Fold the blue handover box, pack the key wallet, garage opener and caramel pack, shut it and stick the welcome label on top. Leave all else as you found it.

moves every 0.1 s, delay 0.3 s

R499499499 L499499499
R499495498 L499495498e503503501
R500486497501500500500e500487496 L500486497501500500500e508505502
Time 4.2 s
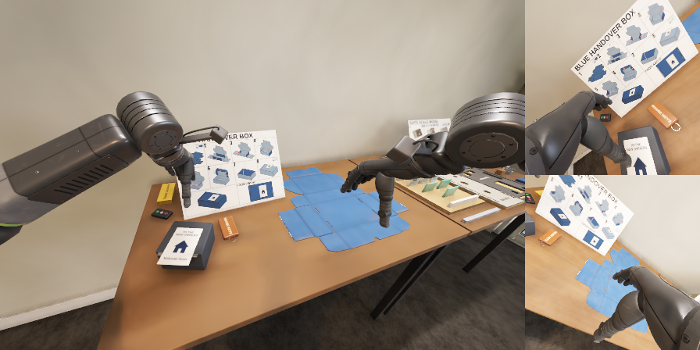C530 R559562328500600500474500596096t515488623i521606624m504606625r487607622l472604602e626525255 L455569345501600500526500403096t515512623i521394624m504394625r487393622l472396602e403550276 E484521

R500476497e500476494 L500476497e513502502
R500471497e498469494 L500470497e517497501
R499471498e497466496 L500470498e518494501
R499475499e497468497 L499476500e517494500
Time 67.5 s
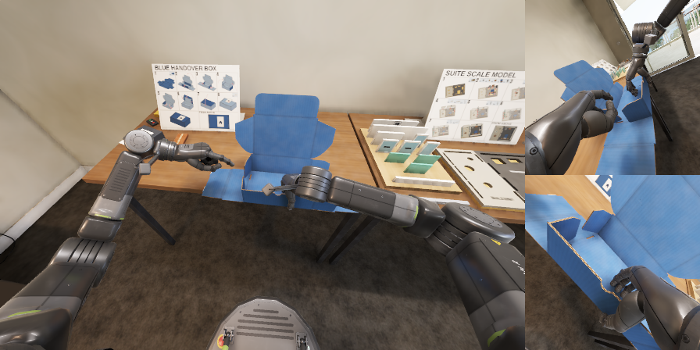C548 R521628337499600497487503599054t515514624i521586625m504579625r488574622l472575609e599586288 L460608352549587500415547475000t533422595i528390621m506460564r490463559l478463555e401604281 E504543

L487485545501499495500
L492495540
L496502535500499499500
L503503527
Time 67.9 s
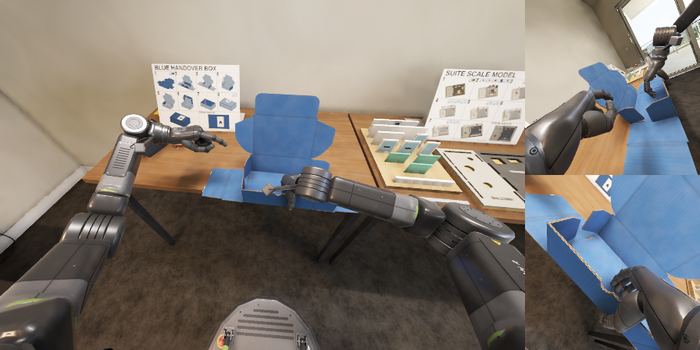C548 R521628337499600497487503599054t515514624i521586625m504578625r488574622l472575609e599586287 L453599372558582501421556474000t533422595i528390621m506460564r490463559l478463555e408592297 E504543

L509504520
L513504516
L516503513
L524502507
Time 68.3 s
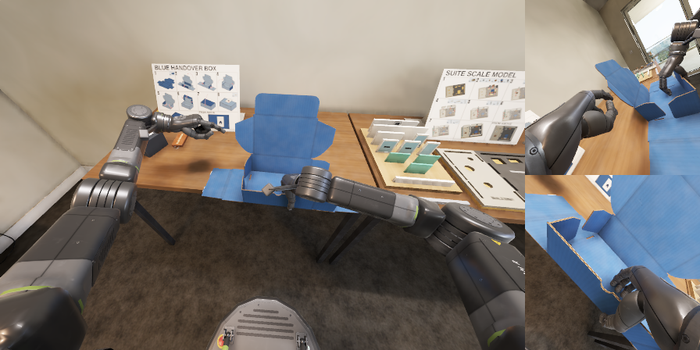C548 R521628337499600497487503599054t515514624i521586625m504578625r488574622l472575609e599586287 L452600384560580501423558474000t533422595i528390621m506460564r490463559l478463555e417578307 E504543

L530501500
L523500491e490537486
L509497483
L500497477
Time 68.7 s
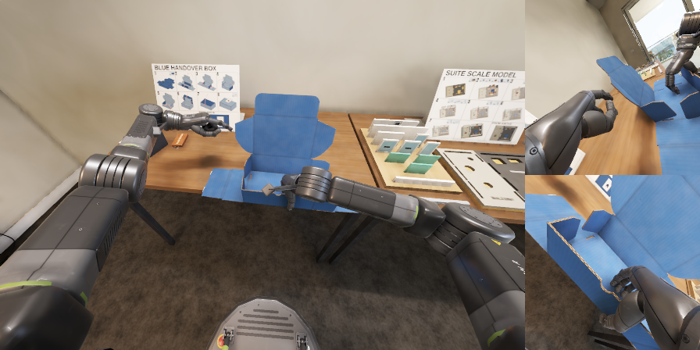C548 R521628337499600497487503599054t515514624i521586625m504578625r488574622l472575609e599586287 L459602389559581501422557474000t533422595i528390621m506460564r490463559l478463555e423575310 E504543

L498496476
L499496476
L499496478i501501501
L500497487
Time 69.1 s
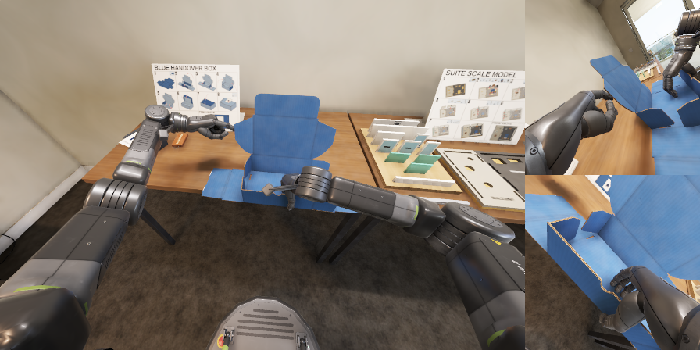C548 R521628337499600497487503599054t515514624i521586625m504578625r488574622l472575609e599586287 L463601382559581502422557474000t533422595i528390621m506460564r490463559l478463555e416588302 E504543

L501497497i501500500
L502498506
L503499510
L503500512
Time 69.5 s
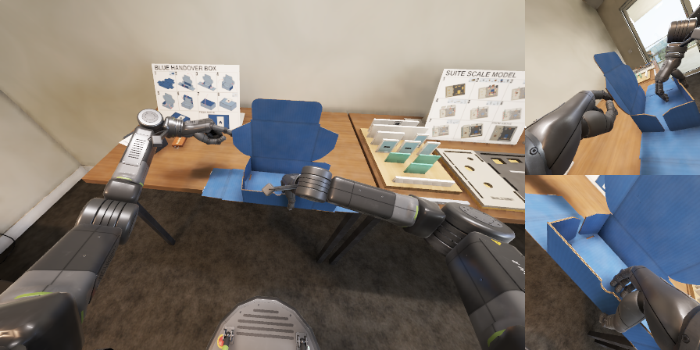C548 R521628337499600497487503599054t515514624i521586625m504578625r488574622l472575609e600586288 L463600376559581502422557474000t533422595i529391622m506460564r490463559l478463555e412593298 E504543

L501500511
L489500509
L476499506
L464498500
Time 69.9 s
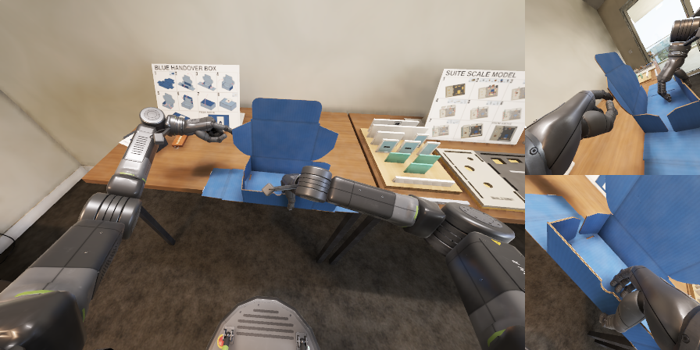C548 R521628337499600497487503599054t515514624i521586625m504578625r488574622l472575609e599586287 L463600380559581502422557474000t533422595i529390621m506460564r490463559l478463555e415589301 E504543

L461496492
L474494478
L493492465
L505493459e473529466
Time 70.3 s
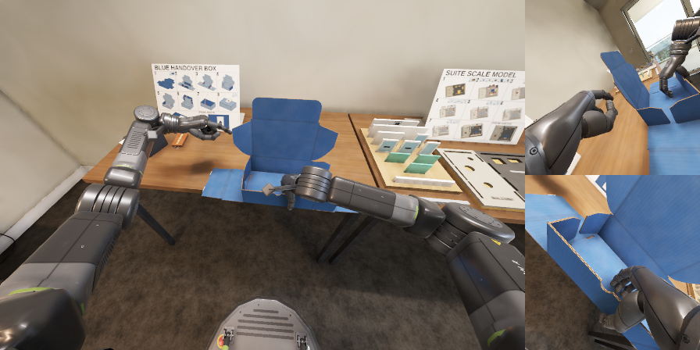C548 R521628337499600497487503599054t515514624i521586625m504578625r488574622l472575609e599586287 L453600381559581502422557474000t533422595i529390621m506460564r490463559l478463555e411585302 E504543

L505494472
L503497487
hold
hold
